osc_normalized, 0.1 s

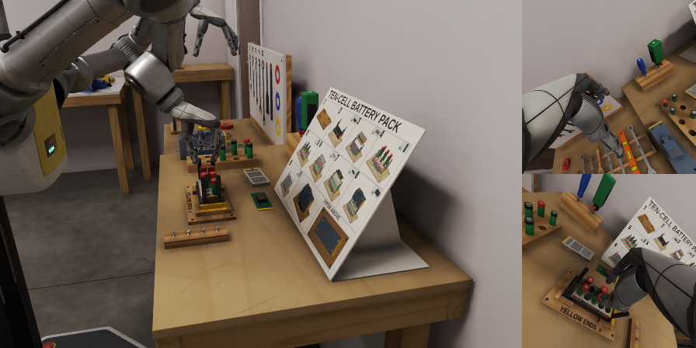R 475 -67 119, 2 -2 -100, 100 2 2, 14, tips 15 30 134, 17 73 136, 7 48 70, -11 46 62. L 559 368 326, 0 0 -100, -100 0 0, 104, tips 9 10 133, 25 -112 135, 6 -113 135, -11 -113 131. Base. Camera 419 -1038 448, 18 91 -36, 98 -21 -2

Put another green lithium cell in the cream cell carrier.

[0.068, 0.123, 0.017, 0.001, 0.000, 0.051, 0.73, 0.000, 0.000, 0.000, 0.000, 0.000, 0.000, 0.000, 0.004, 0.020, 0.000, -0.001, 0.018, 0.000, 0.000, 0.000, 0.000, 0.000, 0.000, -1.00, 0.000, 0.000, 0.000, 0.000, 0.000, 0.000, 0.000, 0.000, 0.000, 0.000, 0.000, 0.000, 0.000, 0.000, 0.000]
